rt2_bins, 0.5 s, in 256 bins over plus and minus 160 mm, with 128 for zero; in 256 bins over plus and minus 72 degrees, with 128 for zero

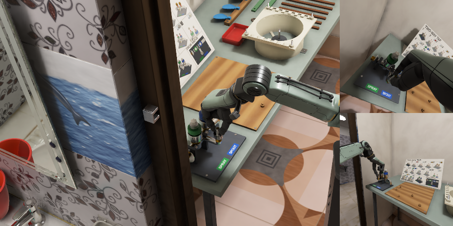R 128 445 116, 0 0 -100, 47 88 0, 1, tips 20 42 148, 22 71 150, 8 54 76, -14 51 68. Camera -1084 283 1347, 71 18 -68, 15 -98 -10

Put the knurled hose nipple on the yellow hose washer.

0 128 127 126 128 128 128 254 128 128 128 128 128 128 128 128 128 128 128 128
